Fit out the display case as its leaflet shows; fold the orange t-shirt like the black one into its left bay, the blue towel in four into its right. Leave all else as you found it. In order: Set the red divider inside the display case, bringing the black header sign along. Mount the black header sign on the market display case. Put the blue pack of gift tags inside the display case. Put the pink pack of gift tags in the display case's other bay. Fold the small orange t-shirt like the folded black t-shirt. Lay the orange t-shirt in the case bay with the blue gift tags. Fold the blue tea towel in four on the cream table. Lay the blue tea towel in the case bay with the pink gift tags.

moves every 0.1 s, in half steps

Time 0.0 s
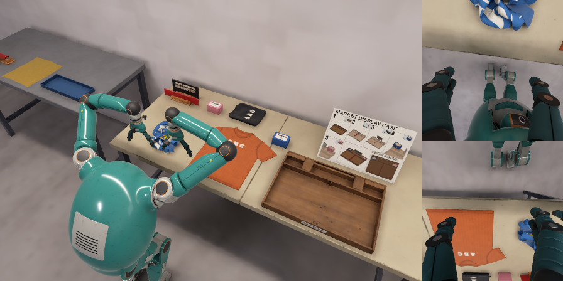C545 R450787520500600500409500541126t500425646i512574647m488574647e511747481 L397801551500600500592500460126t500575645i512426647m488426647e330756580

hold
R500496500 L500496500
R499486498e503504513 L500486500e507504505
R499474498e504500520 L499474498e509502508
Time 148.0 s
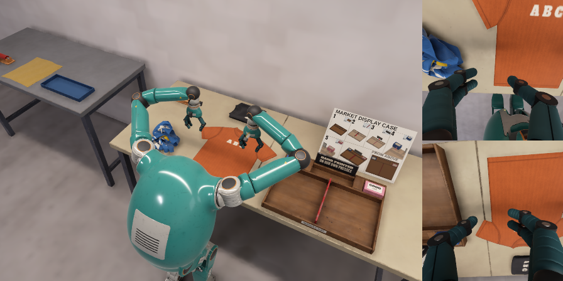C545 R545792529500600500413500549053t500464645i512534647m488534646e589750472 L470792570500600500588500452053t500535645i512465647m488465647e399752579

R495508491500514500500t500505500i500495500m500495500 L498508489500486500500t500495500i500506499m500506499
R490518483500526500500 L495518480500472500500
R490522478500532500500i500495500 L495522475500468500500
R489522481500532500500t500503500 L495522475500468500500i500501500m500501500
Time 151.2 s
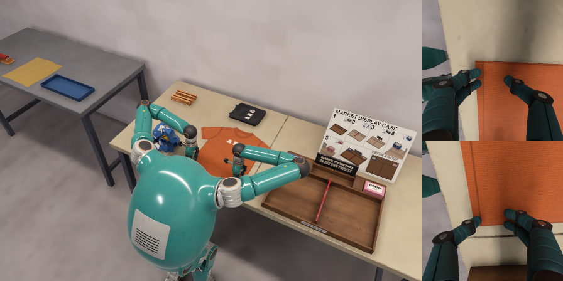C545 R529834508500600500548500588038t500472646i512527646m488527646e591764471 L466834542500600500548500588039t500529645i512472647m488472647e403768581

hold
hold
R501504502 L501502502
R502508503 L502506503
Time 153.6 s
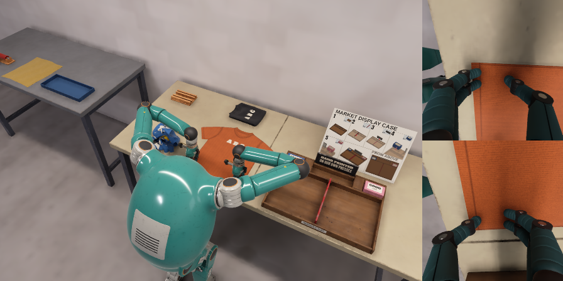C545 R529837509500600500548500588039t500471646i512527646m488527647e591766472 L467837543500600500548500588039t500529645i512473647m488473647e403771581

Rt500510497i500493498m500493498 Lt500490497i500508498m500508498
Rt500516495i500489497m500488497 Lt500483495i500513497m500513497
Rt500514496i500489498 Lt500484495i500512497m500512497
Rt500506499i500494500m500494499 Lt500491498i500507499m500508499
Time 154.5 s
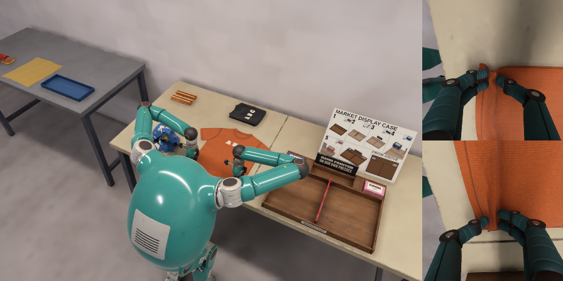C545 R529838509500600500548500588015t500484644i512516645m488516645e591766472 L467838543500600500548500588012t500515643i512485645m488485645e403771581

Rt500503500i500498500m500498500 Lt500505503i500496502m500496502
Rt500511496i500493498m500493498 Lt500500501i500500501m500500501
Rt500518492i500486496m500487495 Lt500490497i500508498m500507498
Rt500515493m500488496 Lt500482492i500515495m500515495
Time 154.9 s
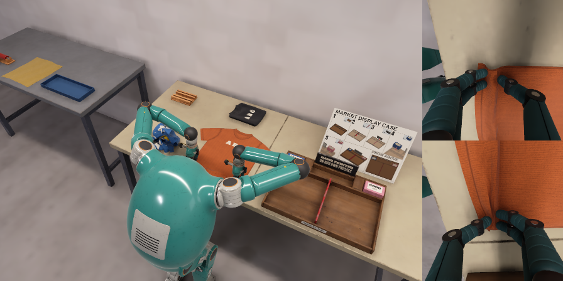C545 R529838509500600500548500588001t500493641i512511644m488511644e591766472 L467838543500600500548500588014t500515644i512485646m488484646e403771581

Rt500507498i500493499m500493499
Rt500511495i500488496m500490497 Lt500482490i500516493m500516493
Rt500517491i500484493m500485494 Lt500482490i500516492m500515493
Rt500518490i500482492m500484493 Lm500515493
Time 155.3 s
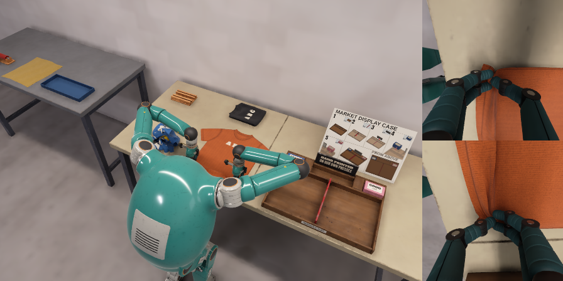C545 R529838509500600500548500588000t500497640i512508644m488507643e591766472 L467838543500600500548500588000t500505640i512493643m488493643e403771581

Rt500518489i500482491 Lt500482490i500516492m500515493
Rm500484492 Lm500516493
Rt500517490i500482491 Li500517492
Lt500482489
Li500518492m500517492
Rt500518489i500481490m500483491 Lt500481489
R500498500 L500496500i500518491e498492501
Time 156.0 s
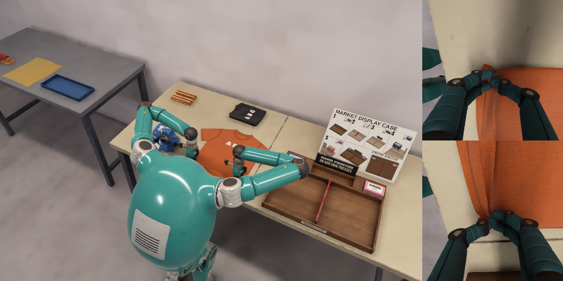C545 R529837509500600500548500588000t500499640i512507645m488506644e591766472 L467838543500600500548500588000t500505641i512494644m488494644e403771581

R500492500 L503490501t500480488e503486501
R501486502 L503484501m500517491
R501480502i500481490 L501480502i500519490m500518491
R501476502m500482491 L501476502502500499500
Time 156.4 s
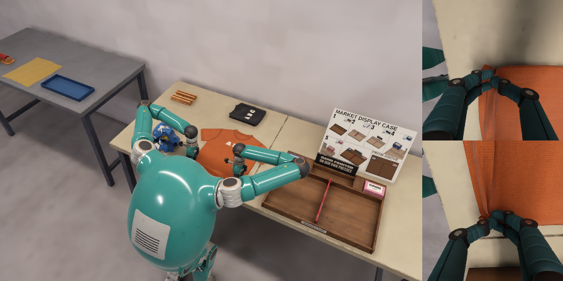C545 R529835510500600500548500588000t500500640i512507645m488506644e591765472 L467835543500600500548500588000t500504641i512494644m488494644e404768581

R501472502501500502500 L501472502
R501470502t500517489i500481490 L503470501
R501468502502500499500 L503468501502500499500
R500464504t500517489i500481490 L503464505
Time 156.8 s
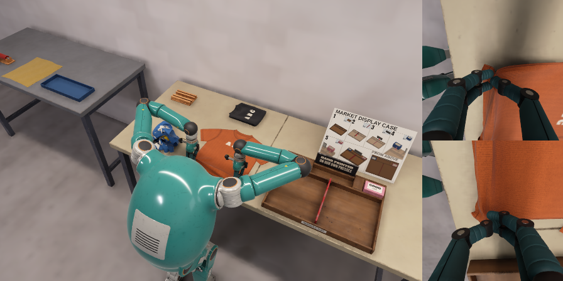C545 R529827510500600501548499588000t500507636i512497640m488496640e591761470 L468827544501600501548498588000t500504641i512494644m488494644e403764581

R501460506503502498500t500511493i500488494m500489495 L503460505502500499500
R504454507m500491496 L503454505503500498500
R504450507503500498500t500511493e498464492 L504450507
R502454508t500513493i500487494m500488494 L504456507502498499500
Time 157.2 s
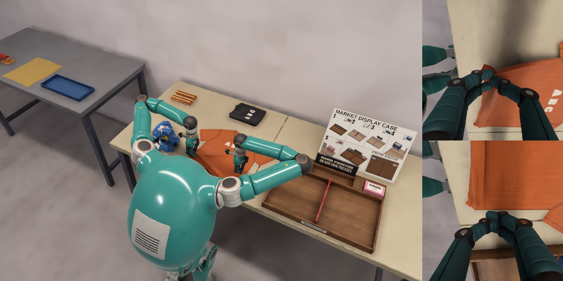C545 R530817512502600504548496587000t500508637i512497641m488497641e591755469 L468817545502600503548496588000t500504641i512494644m488494644e403758580

R500476504t500493506i500502503m500502503 L502476503
Rt500489508i500506505m500506505
Rt500488507i500506504m500506504
R500500500t500488506i500506503m500506503 L500500500
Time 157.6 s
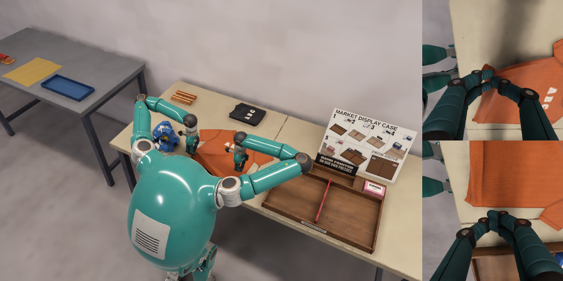C545 R530815512502600504548496587000t500506640i512498645m488498644e591753469 L469815545502600503547496588000t500504641i512494644m488494644e402757580

Rt500488505
Rt500488505i500507502m500507502
Rt500488505m500507503
Rt500488505i500508503m500508503
hold
Rt500487505i500509504m500509504
Ri500510504m500510504
hold
Rt500488505
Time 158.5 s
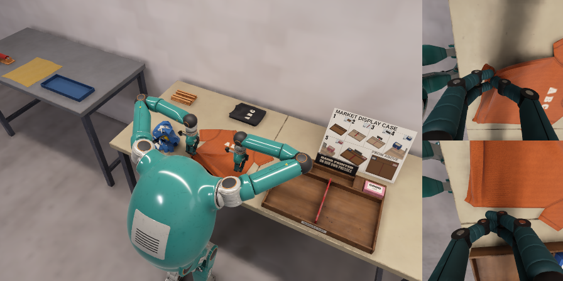C545 R530815512502600504548496587000t500504639i512496642m488496642e591753469 L469815545502600503547496588000t500504641i512494644m488494644e402757580

Rt500489505i500511505m500511505
Rt500489504i500511505m500511505
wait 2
R493506500t500488504i500513506m500513506 L494512494t500481489i500517491m500516492
R487514501498500501500t500475506i500527508m500527508 L489522488498500501500t500487493i500513494m500512495
R485518502497500502500t500460506i500539508m500543508 L486528487497500502500t500490496i500510496m500509497
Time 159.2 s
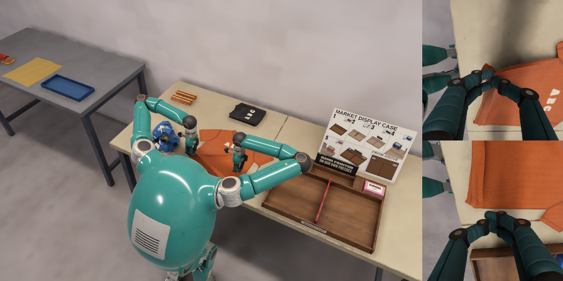C545 R529816512501600503548496588000t500502638i512495641m488495641e590754470 L468817545502600503547496588000t500504641i512494645m488494644e402758580

R485518502t500450505i500553507m500549508 L486528487t500493497i500508497m500507497
R488520502498500501500t500455505i500546505 L489528488498500501500t500494498i500507498m500506498
R489520502i500522499m500522499 L492530491497500502500t500495498i500506498m500505498
R491522501497500502500t500494500m500509498 L494530494
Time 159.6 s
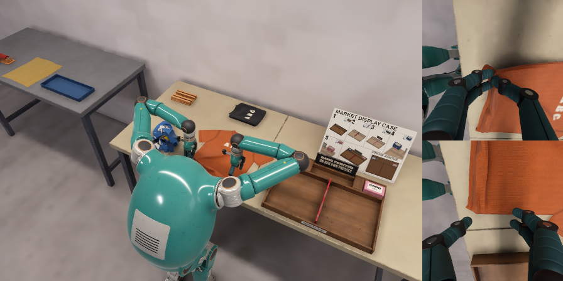C545 R526821512500600501548499588073t500453644i512544649m488542649e589757474 L465824542500600501547499588000t500505642i512493646m488494645e402762581

R494522501i500501499 L497530495498502501500t500495498m500505498
R495522503t500502501i500499499m500500499 L498532497t500496499i500505498
R497524502 L498532497m500504499
R497526502t500502501i500499499 L499532498
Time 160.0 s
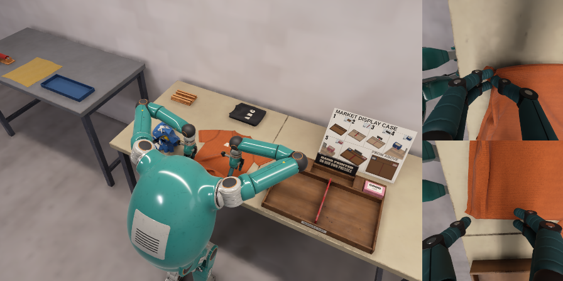C545 R525826513500600500548500588074t500453644i512545648m488545648e589760476 L464831541500600500548500588000t500505643i512493646m488493645e402767581

R497524502 L499530498
R498514501m500499499 L500518500m500505498
Ri500499500 L500506500
Rt500501501
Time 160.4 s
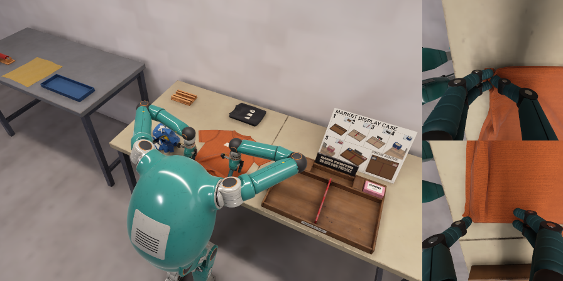C545 R524829513500600500548500588072t500454645i512544647m488544647e589762477 L464835541500600500548500588000t500505643i512493646m488493646e402769581

hold
R500500500m500499500
Rt500501500 Lt500498499i500504498m500503498
Lt500508501i500495500m500494500
Lt500519503i500484501m500484501
Lt500523502i500480501m500480501
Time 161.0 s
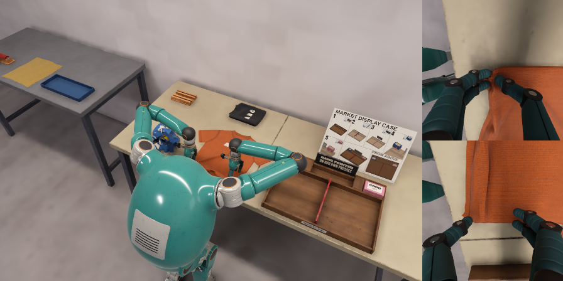C545 R524829513500600500548500588070t500456645i512543647m488543647e589762477 L464835541500600500548500588015t500516645i512485646m488484646e402769581

hold
hold
Lt500503500
hold
L500494500t500507500i500492500m500493500
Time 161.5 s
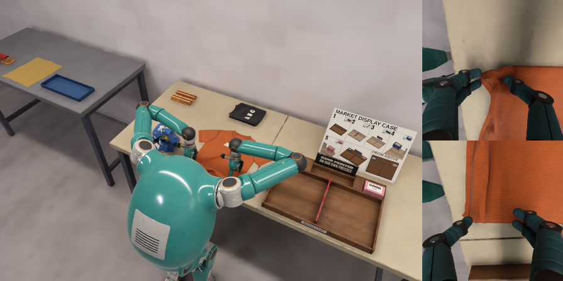C545 R524829513500600500548500588070t500456645i512543647m488543647e589762477 L464835541500600500548500588039t500529645i512473647m488472647e402769581

L500484500t500515500i500484500m500485500
L503476505m500486500
L510474517e499476498
L513480523
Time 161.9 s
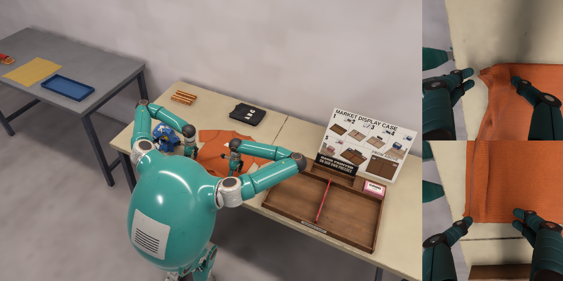C545 R524829513500600500548500588070t500456645i512543647m488543647e589762477 L465830542500600500548500588067t500543645i512458647m488459647e402766581

hold
hold
L500500500
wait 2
R502508499 L512508509
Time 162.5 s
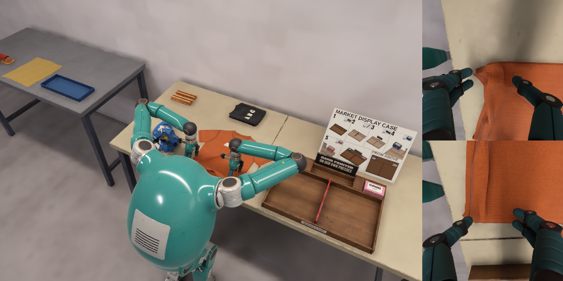C545 R524829513500600500548500588070t500456645i512543647m488543647e589762477 L466829544500600500548500588069t500544645i512457647m488458647e402765581

R502516499 L522516518
R502520499499498498500 L522520518
R502518499 L517518513
R502516499 L508516507
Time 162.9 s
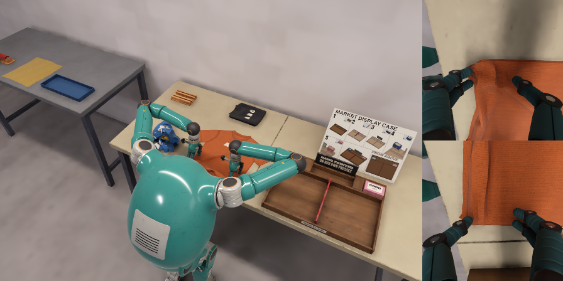C545 R525832513500600500548500588070t500456645i512543647m488543647e589764478 L470832547500600500548500588069t500544645i512457647m488458647e404768581

R499516498 L501516502
R500516500 L499516498
R500514500 L500514500
R500514500 L500514500
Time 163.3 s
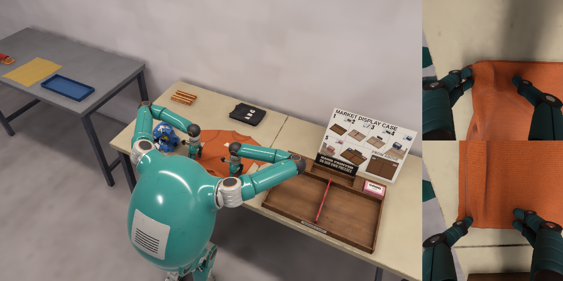C545 R525836513500600500548500588070t500456645i512543647m488543647e589766478 L470836548500600500548500588069t500544645i512457647m488458647e405770581

R500512500 L500512500
R500508500 L500508500
hold
hold
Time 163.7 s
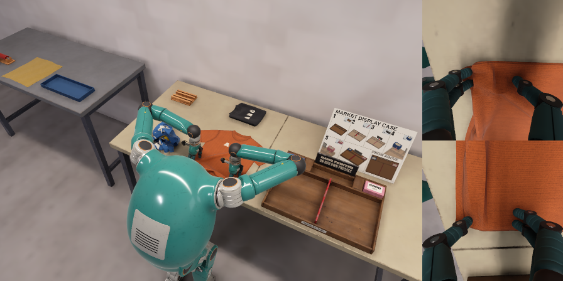C545 R525837513501600501548499588070t500456645i512543647m488543647e589767478 L470838548500600500548500588069t500544645i512457646m488458647e405771581

hold
Rt500502500i500499500m500499500 Lt500497500i500502500m500502500
Rt500506500i500496500m500496500 Lt500494500i500505500m500504500
Rt500509500i500493500m500493500 Lt500490500i500507500m500507500
Rt500510499i500492499m500492499 Lt500490500i500508500m500507500
Rt500509499i500491499m500492499 Lt500491499i500509500m500508499
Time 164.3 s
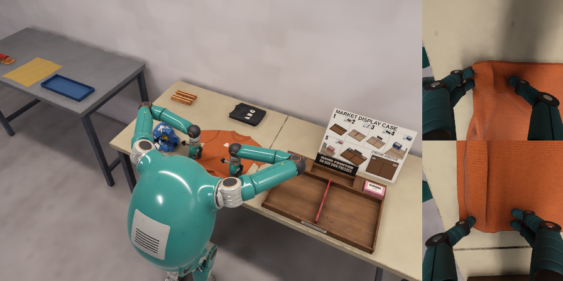C545 R525837513501600500548499588059t500463645i512539646m488538646e589767478 L470838548500600500548500588057t500536645i512462646m488463647e405771581

Rt500507499i500492499m500493499
Rt500506500i500493500m500494500
Rt500503500i500496500 Lt500501500i500501500m500500501
Ri500497501m500497501 Lt500505501i500498501m500497501
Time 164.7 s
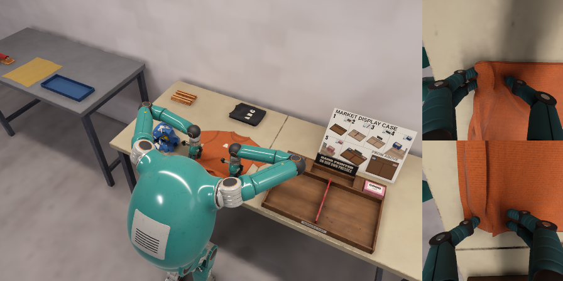C545 R525837513501600500548500588045t500470644i512532645m488531645e589767478 L470838548500600500548500588047t500531644i512467646m488468646e405771581

Lt500506501m500496501
Rt500500501 Lt500506501i500497501
Lm500497500
Lt500500501i500499501m500501500
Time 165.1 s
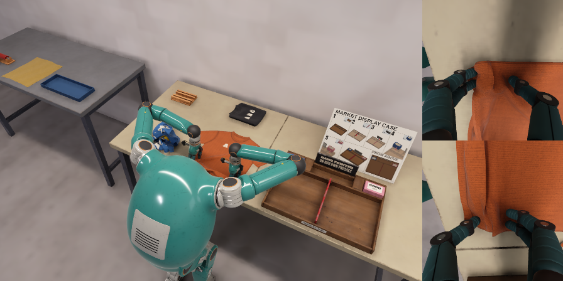C545 R525837513501600500548499588044t500470645i512531646m488530646e589767478 L470837548500600500548500588055t500537645i512466646m488464647e405771581

Rt500498500i500501500m500501500 Lt500497500i500502500m500502500
Rt500496500i500502500m500503500 Lt500493499i500504499m500505499
Ri500503500 Lt500490498i500507499m500508499
Rt500496501i500503501m500504501
Rt500496501i500503501m500504501 Lt500496500
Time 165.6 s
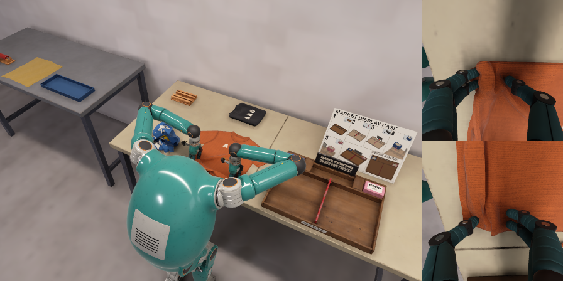C545 R525837513501600500548500588047t500467645i512532646m488531646e589767478 L470838548500600500548500588043t500530644i512470645m488470646e405771581

Rt500501500i500499500m500499500 Li500503500m500503500
Rt500506499i500496500m500496500 Li500502501
Rt500510498i500493499m500493499
Lm500500501
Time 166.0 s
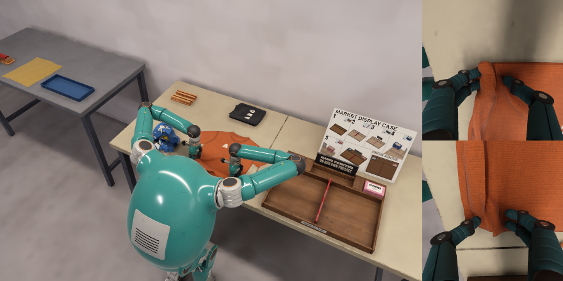C545 R525837513501600500548500588038t500473644i512529646m488528646e589767478 L470838548500600500548500588037t500528645i512473646m488474646e405771581

Rt500507499i500494499m500494499 Lt500500501
Ri500495500m500495500 Lt500501501i500499501m500499501
Rt500504500i500495500m500495500 Lt500499500i500501500m500501500
Ri500496500 Lt500495499i500504500m500504499
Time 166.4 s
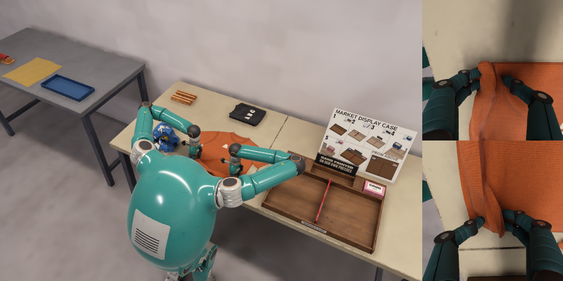C545 R525838513501600500548500588027t500478643i512523645m488523645e589767478 L470838548500600500548500588037t500527645i512473646m488474647e405771581

Rt500504500i500496500m500496500 Lt500492498i500507499m500507498
Rt500504500i500496500m500496500
Rt500504500i500496500m500496500 Lt500494499i500506499m500506499
Rt500504500i500496500m500496500 Lt500495500i500504500
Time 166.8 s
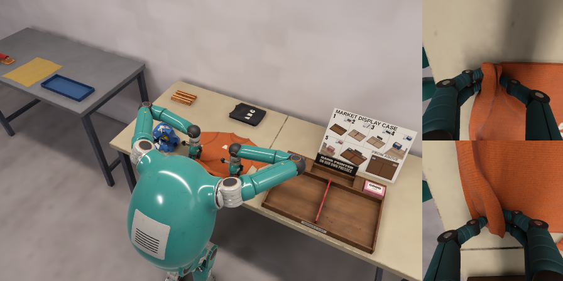C545 R525838513501600500548500588020t500482643i512519645m488519645e589767478 L470838548500600500548500588024t500520643i512479645m488480645e405771581

Ri500496500m500496500 Lt500496500i500504500m500504500
Rt500503500i500496500m500496500 Lt500496500i500504500m500504500
Rt500503499i500496500 Lt500496499i500504500m500504500
Rt500504499m500497500 Lt500496499i500504500m500504500
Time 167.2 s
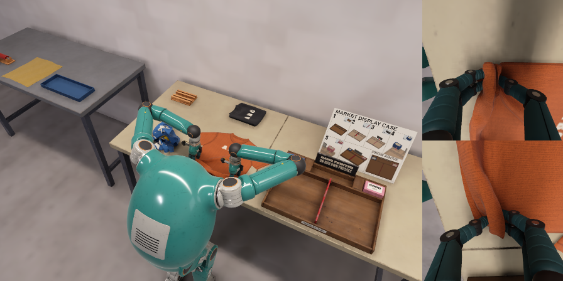C545 R525838513501600500548500588011t500486643i512515645m488514645e589768478 L470838548500600500548500588014t500515643i512484645m488484645e405771581

Ri500497500m500497500 Lm500504500
Rt500503500i500497500 Lt500497500i500503500
Rm500498500 Lt500497500i500503500m500503500
Rt500502500i500497500m500498500 Lt500497500
Rt500502500m500497500 Lt500497499i500503499m500503499
Rt500503500 Lt500496499i500503500m500504499
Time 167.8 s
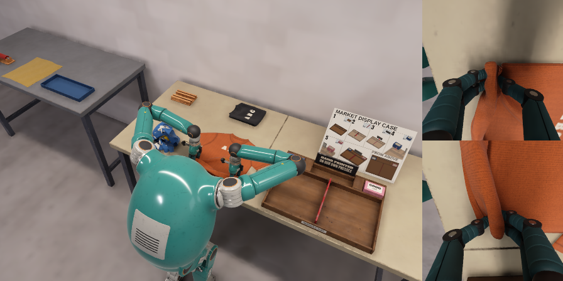C545 R525838513501600500548500588004t500490643i512511645m488511645e589768478 L470838548500600500548500588007t500512643i512488645m488488645e405771581

Ri500498500
Ri500497500m500498500
Rt500503499m500497500 Li500503499
Ri500496499 Lt500497499m500503499
Rt500504499m500497499
hold
Rm500497499
R501496502 L500496500
R504488502i500496499 L500486500
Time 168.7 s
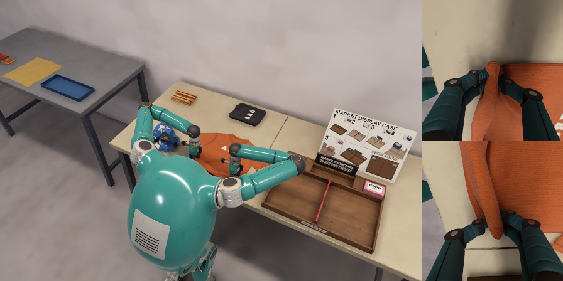C545 R525837513500600500548500588002t500491644i512510645m488509645e589767478 L470838548500600500548500588004t500511643i512489645m488490645e405771581

R505480504 L502478499
R505476504t500504498m500496499 L502476499
R504472502e503476494 L500472500500498500500
R505468504501502502500t500505498e503474489 L500468500
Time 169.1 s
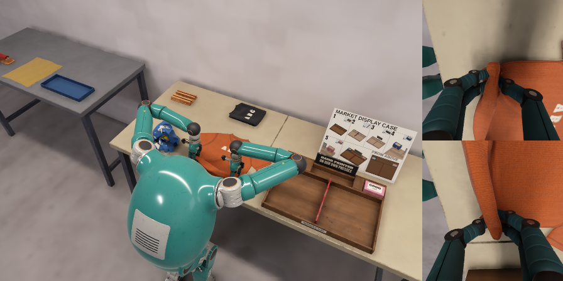C545 R526832513500600500548500588001t500491644i512509645m488509645e589764477 L471832548500600500548500588004t500511643i512489645m488490645e404768581

R505464504 L499466498502500499500
R506460503502500499500 L500462500503500498500
R506456503502500496500i500496499 L499456498503500498500
R505450504505500497500 L499450498505500497500
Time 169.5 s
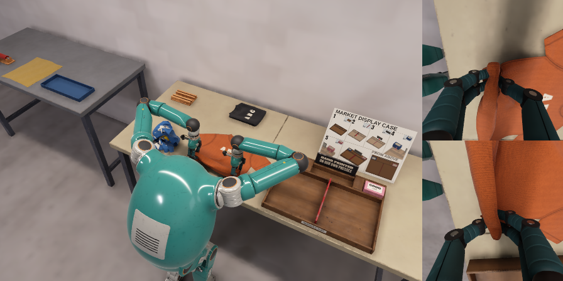C545 R527825514500600501548499588001t500491644i512509645m488509645e589758475 L471825548501600502547498588004t500511643i512489645m488490645e404763581

R505446504505500497500 L499446498505500497500
R505442504505500497500 L499444498503500498500e499460494
R506440503505500497500 L500440500503500498500
R504440502503500498500 L500440500505500497500
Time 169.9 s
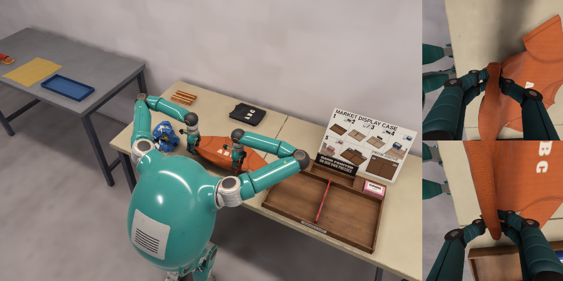C545 R528811515503600506548493587001t500491644i512509645m488509645e589752472 L470811547503600506547494588004t500511643i512489645m488490645e403755580

R503438501507500496500e493460488 L499440498508500498500
R499440498512500493500 L498440497511500496500
R497438495514500492500 L496438493514500492500
R497436490516500491500 L495436491517500490500
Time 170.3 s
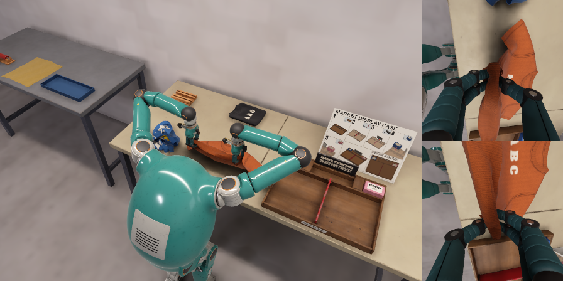C545 R528798515507599514548485587001t500491644i512509645m488509645e588744470 L470798546508599514547484587004t500511643i512489645m488490645e403747578

R497434490517500490500 L495434491517500490500
R496434489517500490500 L495434491517500490500
R493434488517500490500 L494436490516500491500t500496499
R492434486516500491500 L493436488516500491500e496456481
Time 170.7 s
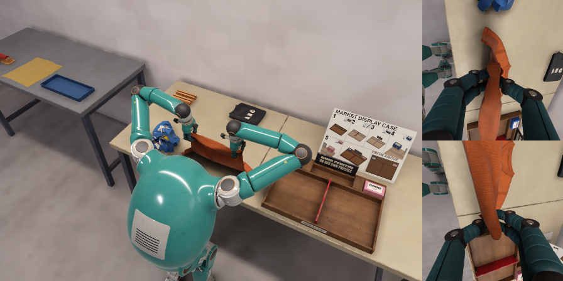C545 R527784513514595527546470584001t500491644i512509645m488509646e586736466 L469784545515595526545470584004t500511643i512490645m488490645e402738575

R492436486516500491500 L492438486517500490500e496452477
R492438486517500490500 L492440486518500492500i500503500m500503500
R492442486517500490500 L493442488518500492500
R492446486516500491500 L492446486516500491500
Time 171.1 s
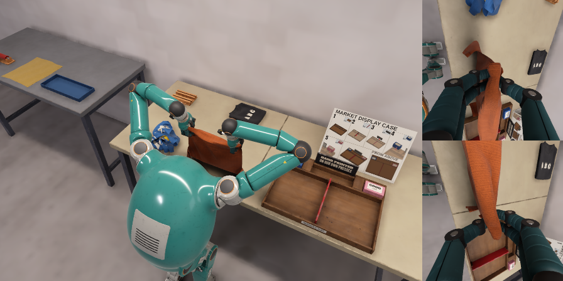C545 R526772510520590538543457579001t500491644i512509646m488509646e583729463 L468772542520590537543457580004t500511644i512490645m488490645e402728570

R491448484516500491500e484466484 L491448484516500491500t500495498i500503499m500504499
R490448483516500491500 L491448484517500490500i500504499
R489450481517500490500 L491450480517500490500
R488452479517500490500 L489452481516500491500
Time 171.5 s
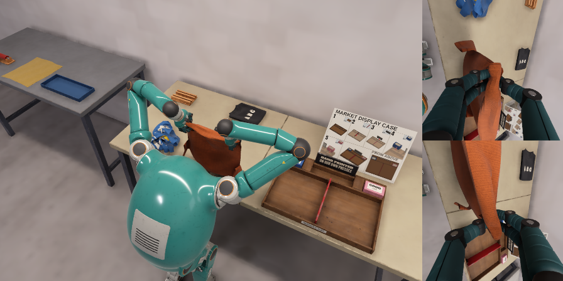C545 R524760507526584548540445573001t500491644i512510646m488509646e580722460 L466760539527583549540445573003t500511644i512491645m488491645e402721566

R488454479516500491500 L489454481516500491500
R488456479516500491500 L489456481516500491500
R492470486510500494500 L492472486512500493500
hold
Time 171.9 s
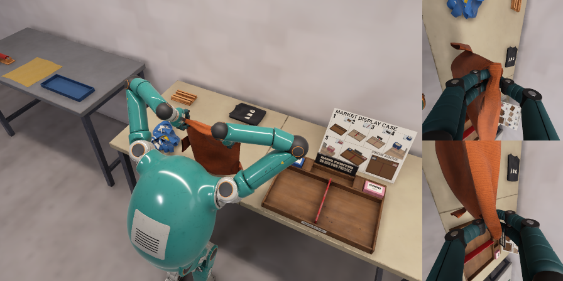C545 R522750503531575558536434566001t500491644i512510646m488509646e576716458 L464750535532575558536434566003t500511644i512491645m488491645e402715561

L500500500
hold
hold
R499500498
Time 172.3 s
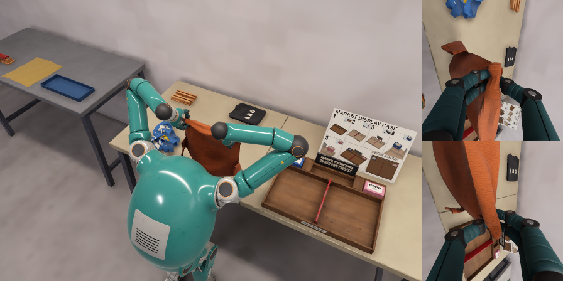C545 R522750503532575558536434566001t500491644i512510646m488509646e576716458 L463750535532574559535433565003t500511644i512491645m488491645e402715561

hold
hold
hold
hold
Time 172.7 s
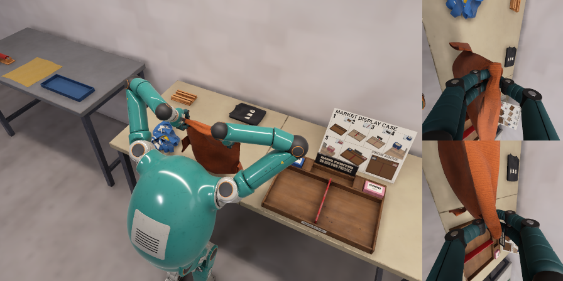C545 R522750503531575558536434566001t500491644i512510646m488509646e576716458 L463750535532574559535433565003t500511644i512491645m488491645e402715561

hold
hold
hold
hold
